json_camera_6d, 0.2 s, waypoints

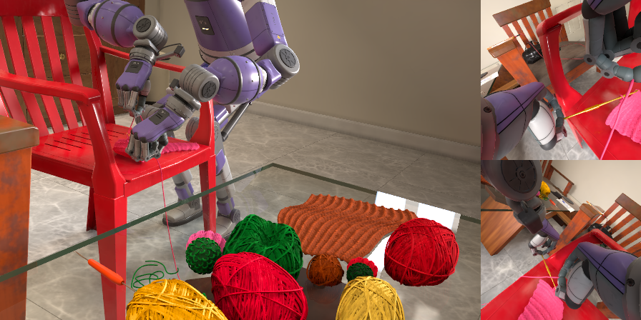R -253 -102 1232, -7 95 31, -26 28 -92, 0, tips 17 40 106, 19 51 107, 7 45 63, -10 43 56. L -221 6 1159, -21 87 44, 74 -15 66, 0, tips 17 -39 106, 20 -50 108, 6 -44 66, -10 -42 58. Camera 836, 8 -95 -31
{"right": {"position": [-0.253, -0.102, 1.232], "rotation": [0.963, 0.149, -0.226, -0.260, 0.279, -0.924], "gripper": 0.000, "thumb": [0.017, 0.040, 0.106], "index": [0.019, 0.051, 0.107], "middle": [0.007, 0.045, 0.063], "ring": [-0.010, 0.043, 0.056]}, "left": {"position": [-0.221, 0.006, 1.159], "rotation": [-0.637, -0.463, 0.616, 0.741, -0.145, 0.656], "gripper": 0.000, "thumb": [0.017, -0.039, 0.106], "index": [0.020, -0.050, 0.108], "middle": [0.006, -0.044, 0.066], "ring": [-0.010, -0.042, 0.058]}}

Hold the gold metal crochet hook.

{"right": {"position": [-0.249, -0.096, 1.238], "rotation": [0.967, 0.131, -0.219, -0.248, 0.276, -0.929], "gripper": 0.000, "thumb": [0.019, 0.051, 0.099], "index": [0.022, 0.041, 0.101], "middle": [0.006, 0.045, 0.063], "ring": [-0.010, 0.043, 0.055]}, "left": {"position": [-0.220, 0.007, 1.159], "rotation": [-0.650, -0.455, 0.608, 0.729, -0.150, 0.668], "gripper": 0.000, "thumb": [0.019, -0.042, 0.105], "index": [0.020, -0.047, 0.105], "middle": [0.006, -0.044, 0.066], "ring": [-0.010, -0.042, 0.058]}}
